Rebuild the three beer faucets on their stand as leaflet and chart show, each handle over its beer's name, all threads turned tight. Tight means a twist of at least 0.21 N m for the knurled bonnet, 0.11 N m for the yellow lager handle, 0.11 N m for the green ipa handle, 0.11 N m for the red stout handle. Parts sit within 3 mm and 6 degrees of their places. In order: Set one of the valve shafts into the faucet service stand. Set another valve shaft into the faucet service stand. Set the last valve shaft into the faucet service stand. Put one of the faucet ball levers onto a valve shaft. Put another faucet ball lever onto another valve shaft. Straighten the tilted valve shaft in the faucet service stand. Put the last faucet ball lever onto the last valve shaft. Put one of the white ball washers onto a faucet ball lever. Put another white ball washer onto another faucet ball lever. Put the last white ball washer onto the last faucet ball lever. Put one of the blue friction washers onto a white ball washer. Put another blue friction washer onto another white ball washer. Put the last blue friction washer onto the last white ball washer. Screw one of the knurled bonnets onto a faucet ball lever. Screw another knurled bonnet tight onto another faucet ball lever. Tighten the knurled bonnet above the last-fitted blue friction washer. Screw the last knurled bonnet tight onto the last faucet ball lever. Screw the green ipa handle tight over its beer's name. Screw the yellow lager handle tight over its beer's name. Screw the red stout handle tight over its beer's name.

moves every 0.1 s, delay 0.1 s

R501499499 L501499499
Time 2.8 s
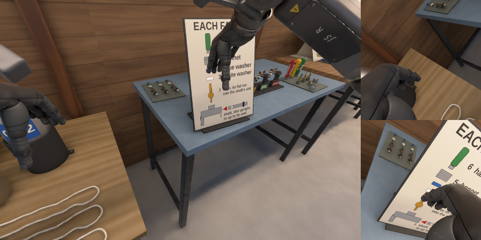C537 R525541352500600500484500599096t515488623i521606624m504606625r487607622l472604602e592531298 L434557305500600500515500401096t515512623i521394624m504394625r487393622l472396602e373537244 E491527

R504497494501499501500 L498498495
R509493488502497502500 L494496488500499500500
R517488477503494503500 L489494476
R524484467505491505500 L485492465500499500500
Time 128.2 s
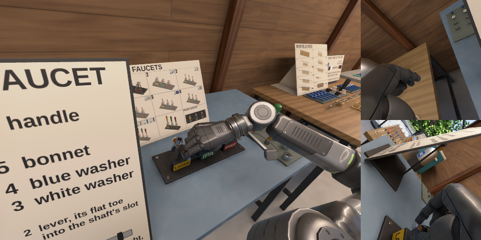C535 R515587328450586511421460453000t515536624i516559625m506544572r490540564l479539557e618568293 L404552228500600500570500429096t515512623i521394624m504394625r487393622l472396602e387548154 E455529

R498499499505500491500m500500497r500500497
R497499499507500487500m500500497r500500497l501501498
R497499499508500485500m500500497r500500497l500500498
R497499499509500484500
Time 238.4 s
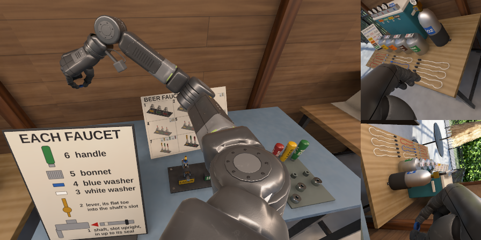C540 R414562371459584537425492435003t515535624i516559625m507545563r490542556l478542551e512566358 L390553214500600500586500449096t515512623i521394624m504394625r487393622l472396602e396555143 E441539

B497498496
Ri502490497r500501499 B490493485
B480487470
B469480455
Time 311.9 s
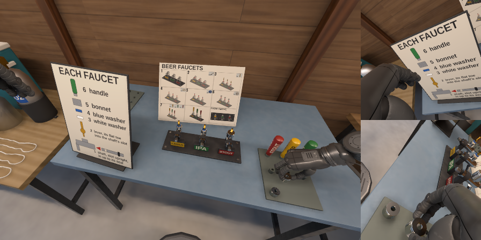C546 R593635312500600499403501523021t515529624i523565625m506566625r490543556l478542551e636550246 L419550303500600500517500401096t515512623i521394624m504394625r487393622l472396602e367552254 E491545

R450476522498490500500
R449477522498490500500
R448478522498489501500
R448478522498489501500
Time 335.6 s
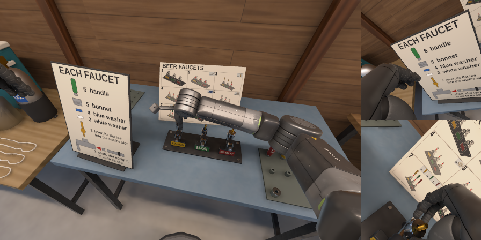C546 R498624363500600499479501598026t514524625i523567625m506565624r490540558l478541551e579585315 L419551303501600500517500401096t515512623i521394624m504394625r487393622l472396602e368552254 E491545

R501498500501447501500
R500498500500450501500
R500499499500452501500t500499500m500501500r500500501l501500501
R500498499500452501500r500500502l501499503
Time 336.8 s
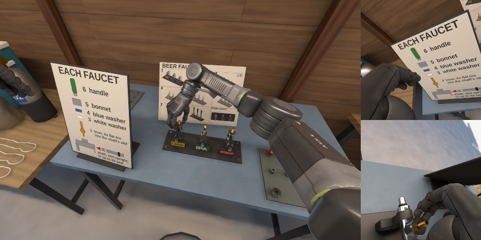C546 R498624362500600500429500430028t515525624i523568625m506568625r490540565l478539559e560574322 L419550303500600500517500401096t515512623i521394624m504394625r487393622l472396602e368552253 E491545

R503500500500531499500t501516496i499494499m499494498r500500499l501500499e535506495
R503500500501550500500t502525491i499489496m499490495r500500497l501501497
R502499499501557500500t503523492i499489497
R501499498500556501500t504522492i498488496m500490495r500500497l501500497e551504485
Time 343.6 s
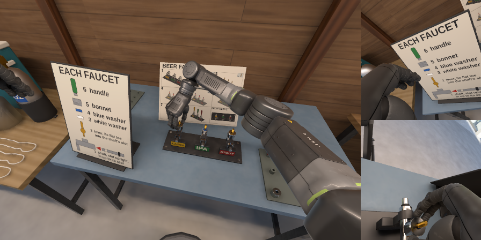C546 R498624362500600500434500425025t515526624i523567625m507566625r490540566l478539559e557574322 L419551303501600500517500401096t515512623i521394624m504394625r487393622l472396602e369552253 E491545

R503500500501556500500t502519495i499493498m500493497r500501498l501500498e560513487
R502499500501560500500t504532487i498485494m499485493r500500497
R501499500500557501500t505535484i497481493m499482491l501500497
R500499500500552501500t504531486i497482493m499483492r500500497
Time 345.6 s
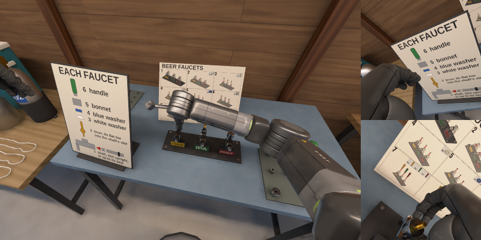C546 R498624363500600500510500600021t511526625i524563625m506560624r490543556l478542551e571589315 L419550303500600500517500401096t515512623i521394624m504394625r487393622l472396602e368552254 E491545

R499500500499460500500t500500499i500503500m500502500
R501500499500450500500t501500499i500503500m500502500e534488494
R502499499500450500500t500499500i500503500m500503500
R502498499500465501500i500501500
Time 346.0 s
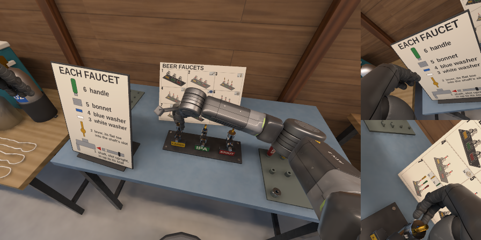C546 R498624363501600499464501593026t509523624i524566625m506563625r490542556l478542551e581586313 L419551303501600500517500401096t515512623i521394624m504394625r487393622l472396602e368552254 E491545

R501498499500484501500t501500500m500503500r500500501l500500501
Rt503501500i500501500m500504500r500500503l500498504
Rt506504501i500500501m500499501r500498510l501497509
Rt505506501i500497501m500497501l501498507
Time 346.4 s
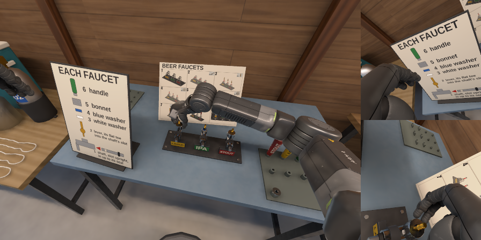C546 R498624363500600500438500578029t510523624i524567625m506567625r490542557l478541552e585584313 L419550303500600500517500401096t515512623i521394624m504394625r487393622l472396602e368552253 E491545

Rt503501500m500496500
Ri500494500m500495500
Ri500494500m500495500
Ri500499500m500495500
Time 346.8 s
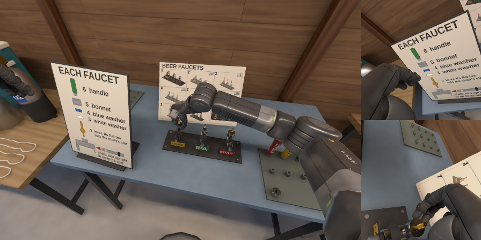C546 R498624363500600500438500578025t514524625i524565626m506563625r490540566l479539559e585584313 L419550303500600500517500401096t515512623i521394624m504394625r487393622l472396602e368552254 E491545

Rt501509498i499495498m500498498
Rt503527492i498488495m500491495r500501498l500500498
Rt505541483i497480492m499483491r500500497l501500497
Rt506545478i496477490m499480489
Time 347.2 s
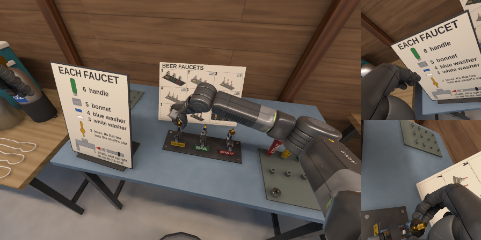C546 R498624363500600500438500578020t514526624i524562625m506560625r490540565l479539558e585584312 L419550303500600500517500401096t515512623i521394624m504394625r487393622l472396602e368552253 E491545

Rt506544479i495476490r500500497l501501497
R501499500500507500500r500500497
R501499501500516500500i498474489m503483491r500500497l500500498
R501498500500522500500i502473488m504485492r500500497l500500498
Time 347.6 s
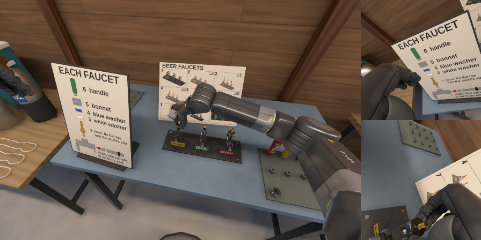C546 R498624363500600499442501582017t514528624i517564625m502556623r491540561l479540555e585584313 L419550303500600500517500401096t515512623i521394624m504394625r487393622l472396602e368552254 E491545

R499499499500523500500
R496499496500523500500i496476489r499501497l500501498
R497499496500523500500t508543478i491480491m495483490
R498498496500522500500t514542479m495482489
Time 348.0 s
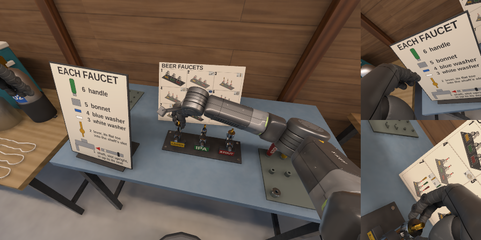C546 R498624363500600500471500596013t507530623i530558624m510558624r490541558l479540552e581586313 L419550303500600500517500401096t515512623i521394624m504394625r487393622l472396602e368552253 E491545

R499498497500522500500t518540480i492480491m497481489r500501499l500501499
R497497498500523501500t518537481i497475489m501487493e480501505
R496497499500522501500t518536482i495473488m501493497r500501499
R494497499500515500500
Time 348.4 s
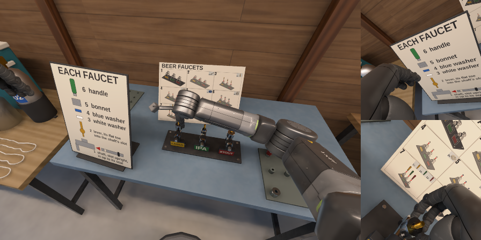C546 R499625364500600500502500600003t506537621i524560625m506549620r490542557l478542551e574588314 L419550303500600500517500401096t515512623i521394624m504394625r487393622l472396602e367552253 E491545

Rt514536481i496475489m499489494r500501499
hold
Rt515536481i495475489m499487493r500501499
R494498495t513527485i496476490m499481490
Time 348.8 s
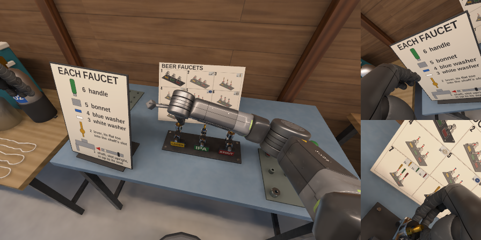C546 R499625364501600500512500599000t506549617i522555624m506554624r490542556l478542551e571588315 L419551303500600500517500401096t515512623i521394624m504394625r487393622l472396602e368552253 E491545

R494497493500497501500t512522489i497480491m499482490r500501500
R494497493500493501500t510506498i498493496m499493495r500499502l500500502
R494498493499483500500t507484506i500509500m500507499r500498505l500499503
R494498493499466500500t505475506i502514500m501513500r500498508l501498507
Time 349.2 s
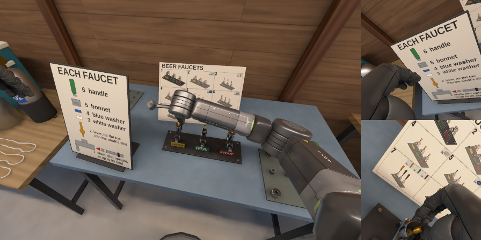C546 R499624364500600500507500600000t506550618i523556625m506557625r490542557l478541552e572588314 L419551303500600500517500401096t515512623i521394624m504394625r487393622l472396602e368552252 E491545

R494498493499453500500t506471507i501514501r500499507
R494500493499447500500t509468507i500508501e530488494
R496502494499456501500t511492506i500496500m500495500r500500502l500500502e522490496
R498500498500475501500t508502501m500495500e512494498
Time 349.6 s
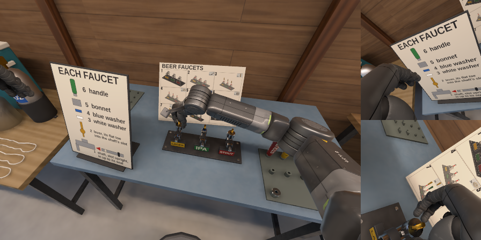C546 R498624363501600499448501586032t511523624i524570626m507569625r490541565l479540558e582585313 L419551303500600500517500401096t515512623i521394624m504394625r487393622l472396602e368552253 E491545

Ri500494500m500495500
R500499500i500499500m500495500
Rm500494500
Rt501510498i499495499m499497499
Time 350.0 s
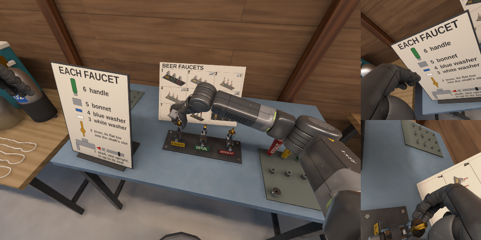C546 R498624363501600500437501578023t515525625i524564626m507562626r490541566l479540559e585583313 L419550303500600500517500401096t515512623i521394624m504394625r487393622l472396602e368552254 E491545

Rt503528491i498487496m499490494r500500498l500500498
Rt505542481i497480492m499483490r500500497
R501499499500504501500t506547477i496478491m499480489l501500497
R501498499500512501500i496477491r500500497
R500498499500519500500r500500497l501501498
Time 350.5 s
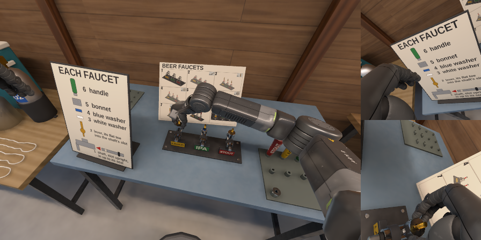C546 R498624363500600500439501579020t515527624i523563625m509561625r490541563l479540557e585584313 L419550303500600500517500401096t515512623i521394624m504394625r487393622l472396602e368552254 E491545

R500498499500522500500m495479489r500500497l500500498
R500498499500523500500t509546477r500500497l500500498
R501498499500523500500
R501498499500523499500t514546476i496480491m494478488r500501497l500501498
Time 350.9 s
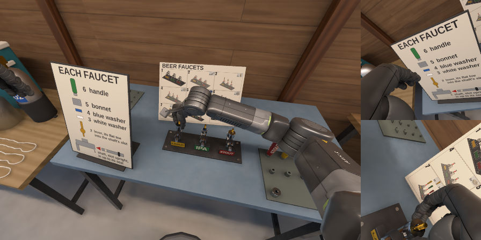C546 R498624363500600499463500593018t509528624i524560625m511562625r490540560l479540554e582586313 L419550303500600500517500401096t515512623i521394624m504394625r487393622l472396602e368552253 E491545

R501498499500523499500
R501498500500523500500t518545477l500501498
R502498500500523500500r499501499e481501505
R501498500500519499500
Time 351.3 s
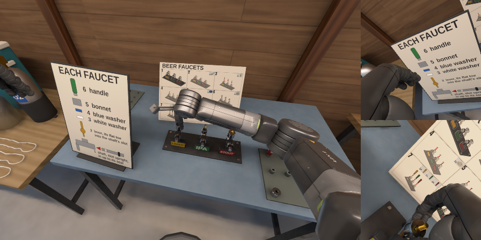C546 R498624363500600500493500600018t507528624i523560625m509561625r491541557l479541552e575588314 L419550303500600500517500401096t515512623i521394624m504394625r487393622l472396602e368552254 E491545

R501498500500511499500t519546476r499501499l500501499
hold
R502498500500501500500t521546475m496477487r500501499
hold
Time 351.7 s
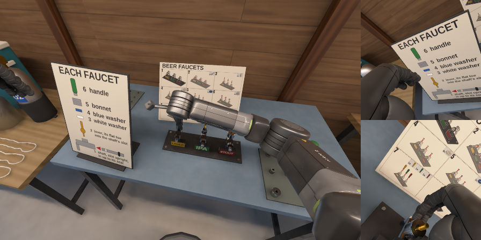C546 R498624363500600500510500599018t507528624i523560625m509561625r490542556l478542551e571588315 L419550303500600500517500401096t515512623i521394624m504394625r487393622l472396602e368552254 E491545

hold
R501498500499497500500t515535486i498485494m499485492
R500498501499490500500t503510498i499495499m501496499
R500498501499474500500t498499500i500499500m501502501
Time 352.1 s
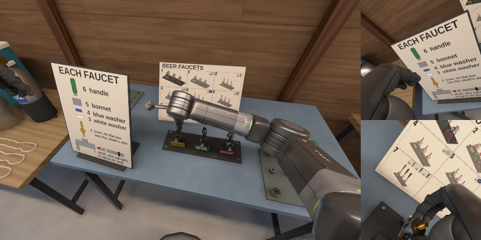C546 R498624363500600500509500600018t510528624i523562625m506560625r490543555l478542551e572588316 L419550303500600500517500401096t515512623i521394624m504394625r487393622l472396602e368552254 E491545

R500498500500459500500t498499500i499501500
R500499499500450500500t499499500m501503500e534486494
R501499499500451501500t499499499i500502499m501503499
R501498499500467501500t501496499i500506499m500506499r500499502l500499501
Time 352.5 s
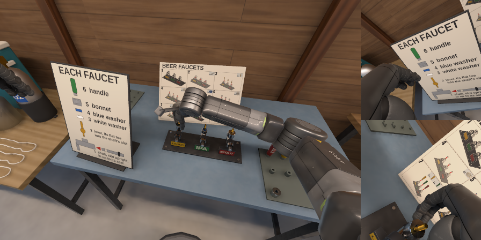C546 R498624363501600500463501593024t509524625i523564626m507563626r490543555l478542551e581585314 L419550303500600500517500401096t515512623i521394624m504394625r487393622l472396602e368552254 E491545

R501499499500485501500t504498500i501507500m500506500r500499504l500498504
Rt505500500i501504500r500498507l501497504
Rt505505501i501498501m499498501r500498509l501498507
R501499498t503507500i500496500m499496500r500499506
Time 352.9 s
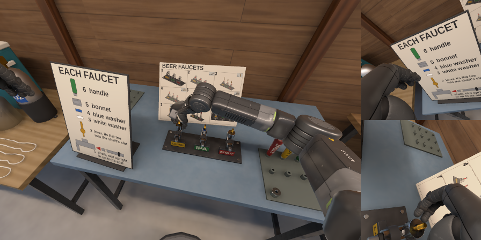C546 R498624363501600500437501578033t512522624i524570625m507569625r490541560l478540554e585583313 L419551303500600500517500401096t515512623i521394624m504394625r487393622l472396602e368552253 E491545

Rt502501500i500495500m499495500
Ri500494500m500495500
Rm500495500
Ri499500500m500495500
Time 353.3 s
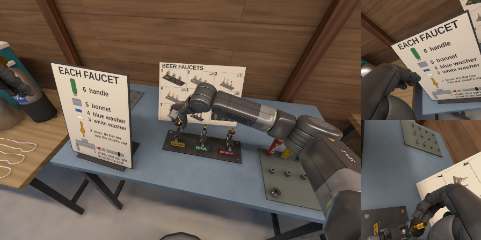C546 R498624363501600500437501578025t514524624i524564626m506564625r490540566l479539559e585583313 L419551303500600500517500401096t515512623i521394624m504394625r487393622l472396602e368552254 E491545

Ri500501500m500497500
Rt502518496i499490497m500493497r500500499l500500499
Rt503532489i498483494m499487493r500500497l501500497
Rt503529490i498485495
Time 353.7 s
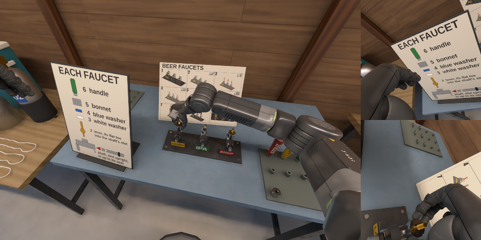C546 R498624363501600500437501578021t515526624i524562625m506560625r490540565l479539558e585583313 L419551303500600500517500401096t515512623i521394624m504394625r487393622l472396602e368552253 E491545

R500499499500501500500t504531488i497483494m499487493r500500497l501501497
R500498499500509500500r500500497
R500498499500517500500l500500498
R500499500500522500500t505534486i496480492m501486493r500500497l500500498
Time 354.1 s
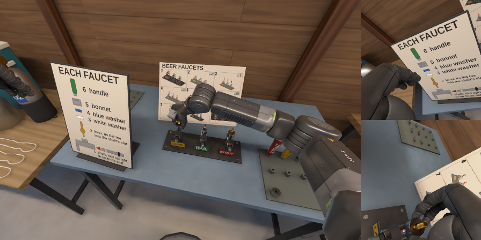C546 R498624363501600500443501582018t513527624i525562626m505559624r490540561l479540555e585583313 L419550303500600500517500401096t515512623i521394624m504394625r487393622l472396602e368552253 E491545

R500499500501523500500t508538483i496478491m501484492l500500498
R501498500501523500500t510542480i496477490m500482490r500501497l500501498
R500498499500523500500t512542479
R499498499500523500500i491481491m496480489r500501498l500501499
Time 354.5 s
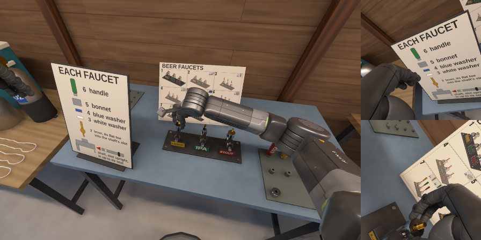C546 R498624363501600500471500596015t509528623i531557624m510560625r490540558l479540552e581586314 L419551303500600500517500401096t515512623i521394624m504394625r487393622l472396602e368552253 E491545

R499498498500523500500t515541480i489482491r500501499l500501499
R499498498500523501500t518540480
R500498498500522501500
R500498498500515500500t522540480i491481491m494479488r499501499
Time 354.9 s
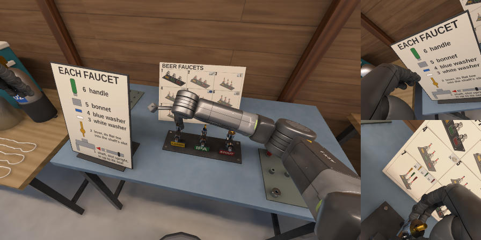C546 R498624363500600500501500600013t504530622i529557624m511560625r490541557l478541551e574588314 L419551303500600500517500401096t515512623i521394624m504394625r487393622l472396602e368552253 E491545

Rt524540479i491480490m494478487
hold
R494497499t522537480m499491495r500501499
Rt509537481i503477491m500493499e496495503
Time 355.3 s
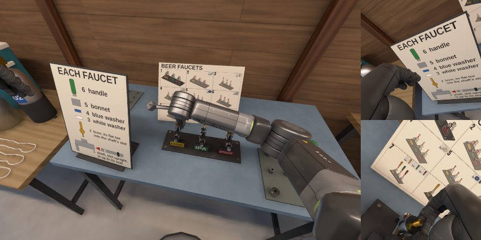C546 R500625363501600500511500599002t512535622i516558624m505546617r490542556l478541551e571589315 L419550303500600500517500401096t515512623i521394624m504394625r487393622l472396602e367552254 E491545

hold
hold
Rt507530483i496477490m500486494
R486496493499496502500t504520488i496484492m501488493r500500501
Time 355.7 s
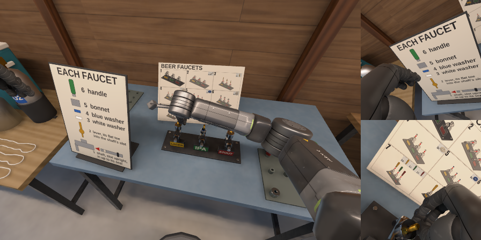C546 R500625364501600500512500599000t516555615i524552624m505546620r490543556l478541551e571588314 L418551303500600500517500401096t515512623i521394624m504394625r487393622l472396602e367552252 E491545

R490497491499493501500t501496502i498496497m500504500r500499504l500499501
R490498492499481501500t500475509i501511500m501518504r500498508l501498506
R491499492500464500500t500468510i502515501m502523505r500499506l501498507
R491500492500451500500t500461511i501513501r500500502
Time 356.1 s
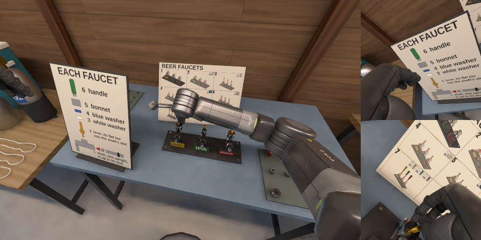C546 R499624364500600499497501600000t516559613i524558624m505551620r490541562l479540555e573587314 L419551303500600500517500401096t515512623i521394624m504394625r487393622l472396602e367552252 E491545

R492501492500447500500t500455511i499508501m501515504r500500502l500500503
R494504492499457500500t503482510i499495500m500497501r500499503l500500502
R497505491499476500500t506487508i499495500m500496501
Rt508494505i500494500m500495500
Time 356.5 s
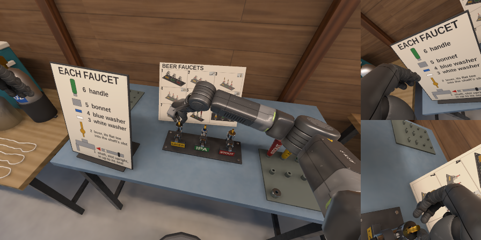C546 R498622364500600501440500580010t506541621i524566626m506565625r490540565l479539559e584583312 L419551303500600500517500401096t515512623i521394624m504394625r487393622l472396602e368552253 E491545

Rt509497504i500495500m500495500
Rt509496504i500495500m500495500
Rt509497504m500495500
Rt509499503i499499500m500495500
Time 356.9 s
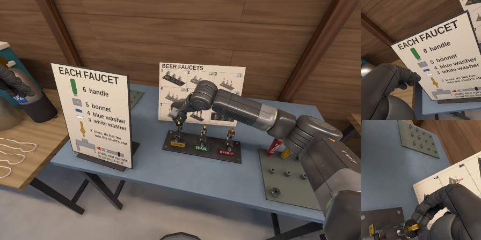C546 R498622365500600501438499578001t506544622i524561626m506559626r490540566l479539560e585583313 L419551303500600500517500401096t515512623i521394624m504394625r487393622l472396602e368552254 E491545

Rm500494499
Rm500494499
Ri500497499m500498499
Rt511514495i499489496m499491495r500500499l500500499
Rt513529484i497481492m499484490r500500497l501500497
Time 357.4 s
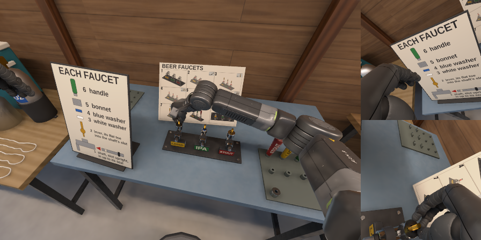C546 R498622364500600501438499578000t505545623i524562626m506556626r490540566l479539560e585583313 L419551303500600500517500401096t515512623i521394624m504394625r487393622l472396602e368552254 E491545

Rt515538476i496477490m498479487
Rt514532481i496480491m497482489r500500497l501501497
R501505494499504500500t511522487i496484493m495481490r500500497
R503504492499512500500t511522487i496486494m496479489r500500497l500500498e497501501
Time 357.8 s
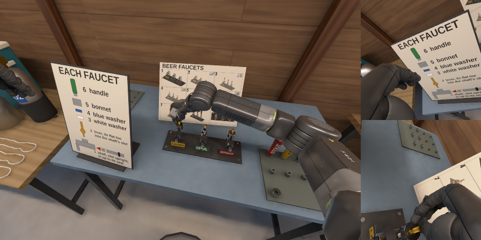C546 R498623364500600501438499578000t508555618i524554624m509558626r490540563l479539557e585583312 L419551303500600500517500401096t515512623i521394624m504394625r487393622l472396602e368552253 E491545

R503504492499519499500t512522486m496478488r500500497l500500498
R503504493499522499500t512523486i498485493m497476487r500501497l500500498
R503504494499523499500t513523485i498484492m498475486l500501498
R503504494499523499500t513524484i497483492r500501498l500501498
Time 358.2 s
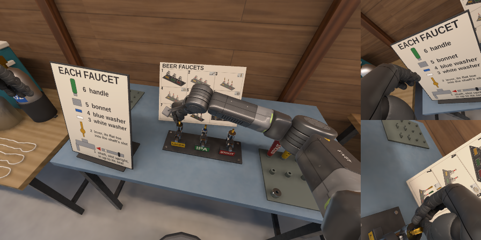C546 R498623364499600500456499590000t506557618i523555624m507560627r490540559l479540554e583584313 L419551303500600500517500401096t515512623i521394624m504394625r487393622l472396602e368552253 E491545

R502504493499523499500t513525483m497474485r500501498
R502504493499523499500t513523485i493488494m497475486l500501498
R501504493499523499500t511516490i493492497m497479490r500501498
R501504493500523499500t511514491i493492497m497480491l500501499
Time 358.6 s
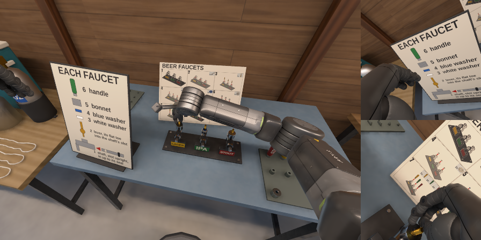C546 R498623364499600500486500599000t507557618i528552623m507560627r490542557l478541552e577586314 L419551303500600500517500401096t515512623i521394624m504394625r487393622l472396602e368552252 E491545

R501504493500518499500t512519487i495487495m495477489r499501499
Rt511514490i497488495m496479490r499501500
R501504494499503498500t509505496i497490496m503481491
Rt508501498i497492496m503482492
